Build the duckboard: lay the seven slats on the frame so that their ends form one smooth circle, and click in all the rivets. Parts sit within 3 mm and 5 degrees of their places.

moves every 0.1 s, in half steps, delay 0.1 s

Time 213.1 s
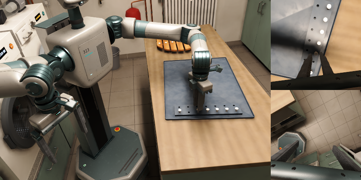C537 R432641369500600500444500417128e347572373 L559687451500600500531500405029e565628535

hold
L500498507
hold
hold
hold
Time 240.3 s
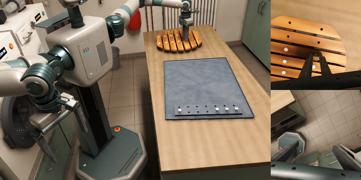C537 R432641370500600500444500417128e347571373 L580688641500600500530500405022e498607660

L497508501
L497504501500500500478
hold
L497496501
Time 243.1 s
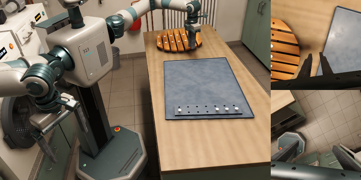C537 R432641369500600500444500417128e347572373 L580678590500600500530500405028e521612648

L501498355
L501498355
L501496355e594520405
L501496355e588518399
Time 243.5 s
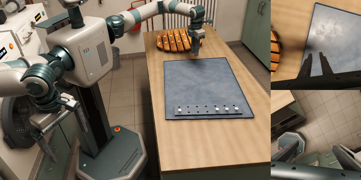C537 R432641369500600500444500417128e347572373 L581678563500600500530500405028e536617635

L500496356
L500496356
L501498355
L501498355
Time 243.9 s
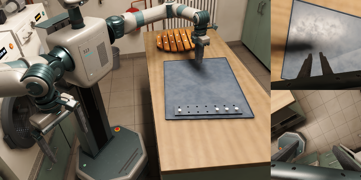C537 R432641369500600500444500417128e347572373 L581678542500600500530500405028e550620618

L501498355
L500496356
L501496357
L501498357
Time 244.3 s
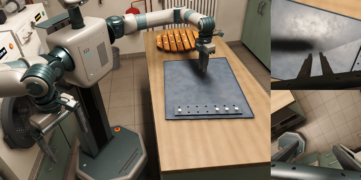C537 R432641369500600500444500417128e347572373 L581678515500600500530500405028e561622597

L502498356
L501498355
L501498355
L500498356
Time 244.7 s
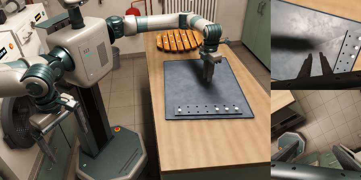C537 R432641369500600500444500417128e347572373 L581678491499600500530501405028e567623573

L501502357
L502510360
L502524367
L502538379
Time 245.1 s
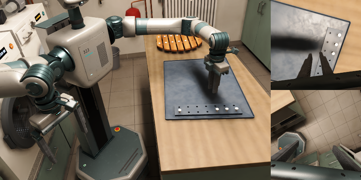C537 R432641369500600500444500417128e347572373 L581678467499600500530501405028e567623550

L501546411
L500548446
L502534478
hold
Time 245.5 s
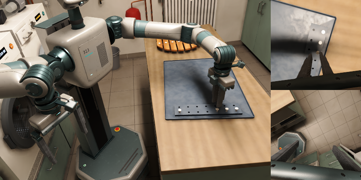C537 R432641369500600500444500417128e347572373 L581685449499600501530501405028e564626532

hold
L499500502
hold
hold
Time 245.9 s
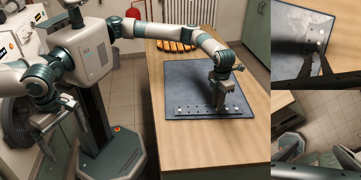C537 R432641369500600500444500417128e347572373 L582687449500600500530500405028e564627532

hold
hold
L501498506
hold
hold
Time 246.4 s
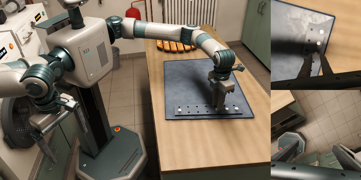C537 R432641369500600500444500417128e347572373 L582687448500600500530500405028e564627532

L500498504
hold
L498498503
hold
L499508502
L501528503500498500500
L501538503
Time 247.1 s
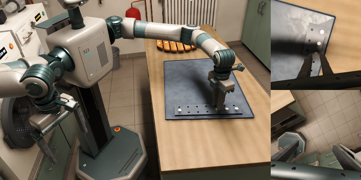C537 R432641369500600500444500417128e347572373 L582687449500600500530500405028e564627532

L501534503
L499520502
hold
hold
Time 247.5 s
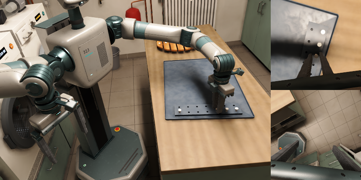C537 R432641369500600500444500417128e347572373 L582693449500600500531500405028e564630532

hold
L500498504500500500472
hold
hold
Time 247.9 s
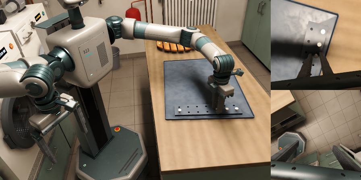C537 R432641369500600500444500417128e347572373 L582694449500600500531500405028e564630532

hold
L499488502
L499472502
L500446514
L501424536e511460528
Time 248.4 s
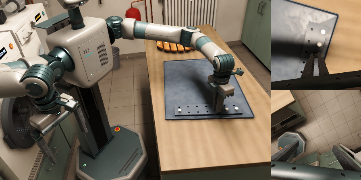C537 R432641369500600500444500417128e347572373 L582693449500600500531500405014e564630532

L502422569e517460560
L504436604e519468594
L503460629
L506478642
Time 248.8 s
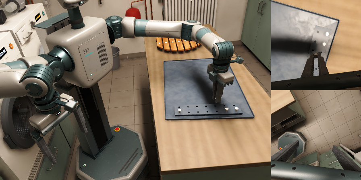C537 R432641369500600500444500417128e347572373 L582682455501600500531500405014e566624541

L505490644
L506498647
L504500646
L504500646
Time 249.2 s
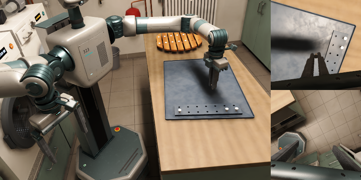C537 R432641369500600500444500417128e347572373 L584678480501600499531499405014e568623563

L504500646
L506500647
L506500647
L505500644
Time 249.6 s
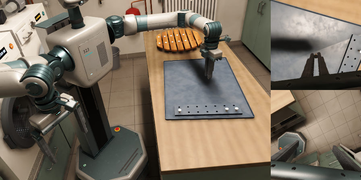C537 R432641369500600500444500417128e347572373 L585678501500600500531499405014e564623586

L505498644
L503500643
L505498644
L505498644
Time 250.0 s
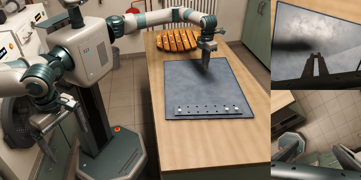C537 R432641369500600500444500417128e347572373 L586678528500600500531500405014e556622607

L505498644
L502500645
L503500643
L505498644
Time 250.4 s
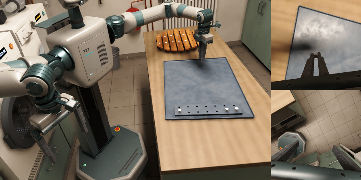C537 R432641369500600500444500417128e347572373 L587679552500600500531500405014e545619625

L505498644
L505498644
L505498644
L503500643
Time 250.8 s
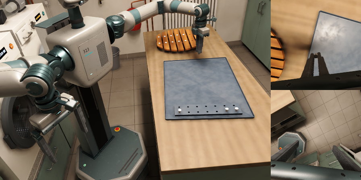C537 R432641370500600500444500417128e347572373 L589679575500600500531500405014e532616639

L503498643
L503500643e437482545
L505498644e438486539
L505498644e447494533
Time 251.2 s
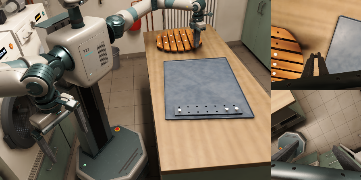C537 R432641370500600500444500417128e347572373 L590679599500600500531500405014e520611648

L505498644e450490528
L503498643e455490524
L503498643
L503498643
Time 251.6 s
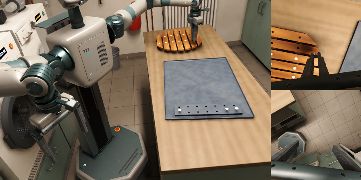C537 R432641370500600500444500417128e347572373 L591679623499600499531499405014e512610653

L503500643
L503500643
L504504641
L506508635
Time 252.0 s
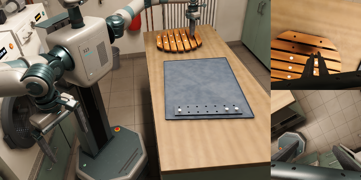C537 R432641370500600500444500417128e347572373 L592679643499600499531499405014e508608655

L503514617e515512495
L503520586
L501518555
L500512526
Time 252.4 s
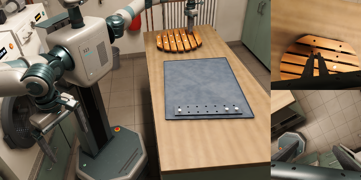C537 R432641370500600500444500417128e347572373 L593681667499600499531499405014e509609655

hold
hold
hold
hold
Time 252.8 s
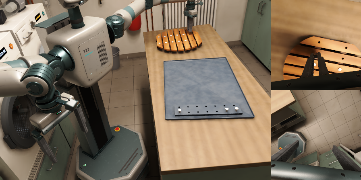C537 R432641370500600500444500417128e347572373 L593683670500600500531500405014e510610654

hold
hold
L498496496
hold
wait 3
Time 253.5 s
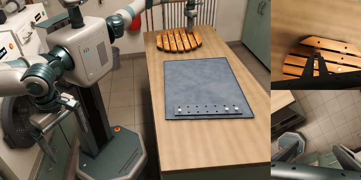C537 R432641370500600500444500417128e347572373 L593683670500600500531500405014e510610654

L496502500
L494506499
L494512499
L496514500
L497516501
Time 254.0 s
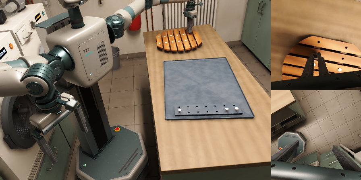C537 R432641370500600500444500417128e347572373 L593684670500600500531500405014e510610654

L498516499
L498512499
hold
L497502501
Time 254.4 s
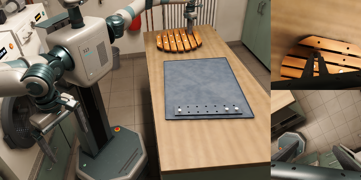C537 R432641370500600500444500417128e347572373 L593688669500600500531500405014e510610654

hold
hold
hold
L498498499498500499510
L498496499498500499508
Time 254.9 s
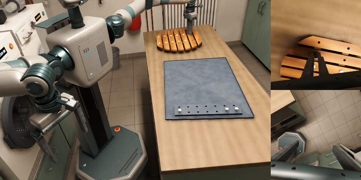C537 R432641370500600500444500417128e347572373 L593688670500600500531500405014e510610654

L498482499
L498470499
L498470499
L498480499500500500485
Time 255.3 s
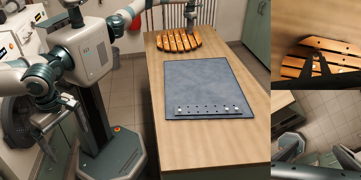C537 R432641370500600500444500417128e347572373 L593686669500600499531499405022e510610654

hold
L498498499
L498510499
L498520499
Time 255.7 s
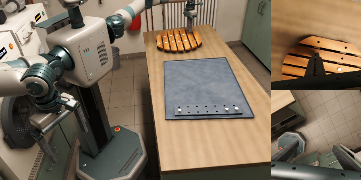C537 R432641370500600500444500417128e347572373 L593684669500600499531499405003e510610654

L497530501
L497534501
L499530502
hold
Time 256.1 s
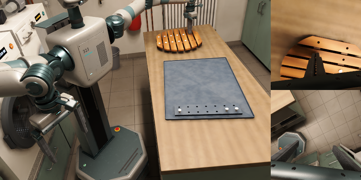C537 R432641369500600500444500417128e347572373 L593687669500600499531499405003e510610654

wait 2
L499516502
hold
L499510502
L499500502
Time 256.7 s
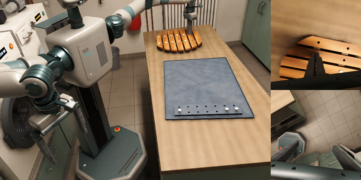C537 R432641369500600500444500417128e347572373 L593688669501600499531499405003e510610654

L499494502
hold
L499494502500500500519
hold
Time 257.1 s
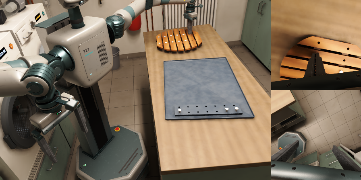C537 R432640370500600500444500417128e347572373 L593688669500600499531499405003e510610654

L498498499
L498506499
L498508499
L498506499
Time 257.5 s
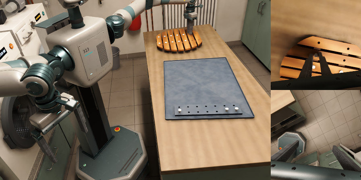C537 R432641370500600500444500417128e347572373 L593688669500600499531499405022e511610654

L498500499501500498478
hold
L496494500
L496492500
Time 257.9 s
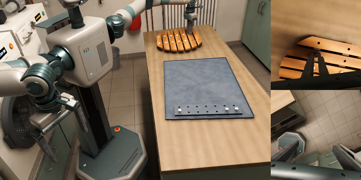C537 R432641370500600500444500417128e347572373 L593689669500600500531500405014e511610654

hold
hold
hold
L497492501500500500514
hold
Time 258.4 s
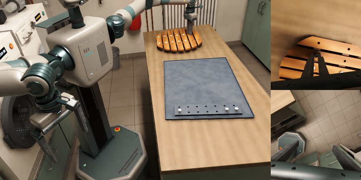C537 R432640370500600500444500417128e347572373 L593689669500600500531500405014e510610654

hold
L498496499
L499486497
L499464494
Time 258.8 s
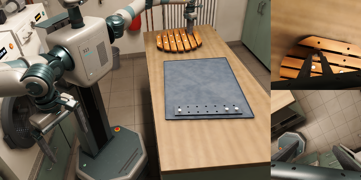C537 R432641370500600500444500417128e347572373 L593688669500600500531500405028e510610654

L496448472
L496444434e491500506
L499454396
L499468372
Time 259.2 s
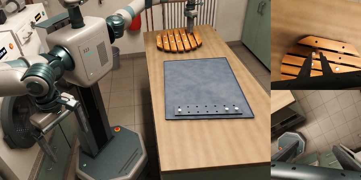C537 R432641370500600500444500417128e347572373 L593682666500600500531500405028e509609655

L498482362
L499492358
L499496358
L499498358
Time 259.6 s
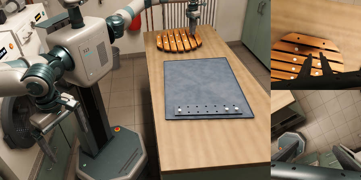C537 R432641370500600500444500417128e347572373 L593678644501600500531500405028e509609655

L497498357
L497498357
L498498355
L499498358
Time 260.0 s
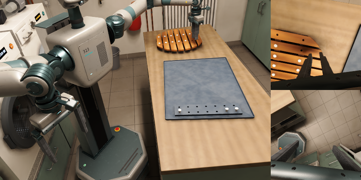C537 R432641370500600500444500417128e347572373 L593678621500600500531500405028e514610652

L499498358
L499496358
L499498358
L499496358
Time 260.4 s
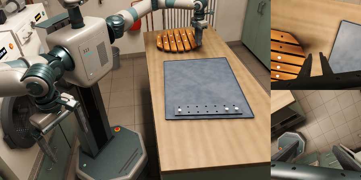C537 R432641370500600500444500417128e347572373 L593678600500600500531500405028e524613646

L499498358
L499498358e577520428
L497498360e580516420
L499496358
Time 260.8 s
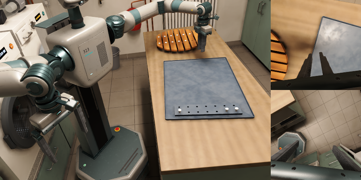C537 R432641370500600500444500417128e347572373 L593678576500600500531500405028e536617636

L499496361
L499496361
L497498360
L499498358
